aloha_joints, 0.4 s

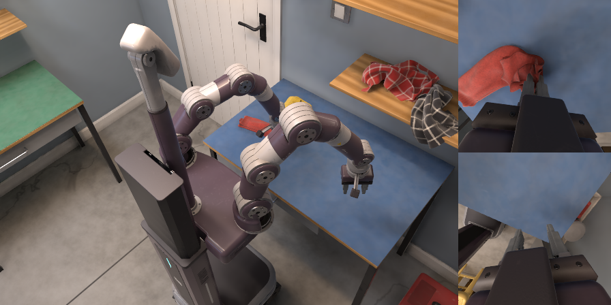R joints 31 10 20 111 8 33 -77, 378 -362 952, 14 1 -99, 63 -78 8, 50. L joints -19 44 22 87 -22 22 9, 494 68 787, 15 9 -98, -49 -86 -16, 9. Torso joints 661. Base. Camera -384 -659 2066, 41 50 -76, 70 -71 -9
[-0.340, 0.762, 0.385, 1.524, -0.380, 0.379, 0.165, 0.09, 0.547, 0.173, 0.347, 1.937, 0.143, 0.573, -1.346, 0.53, 0.661, 0.000, 0.000, 0.000]

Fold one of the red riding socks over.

[-0.329, 0.737, 0.379, 1.541, -0.346, 0.385, 0.156, 0.08, 0.547, 0.173, 0.347, 1.937, 0.143, 0.573, -1.346, 0.53, 0.661, 0.000, 0.000, 0.000]
